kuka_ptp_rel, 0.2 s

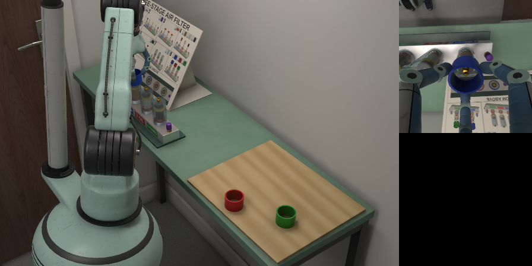R joints -58 36 79 -7 61 3, 301 489 999, -1 -1 -100, 53 85 -1, 48, tips 0 -32 146, 29 16 146, -27 16 146. Torso joints 283. Base. Camera -465 -1045 1991, 45 67 -59, 83 -56 -1

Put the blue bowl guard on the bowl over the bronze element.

PTP_REL {A1 0.02, A2 0.17, A3 0.07, A4 -0.02, A5 -0.23, A6 0.01}
GRIP(33.5)
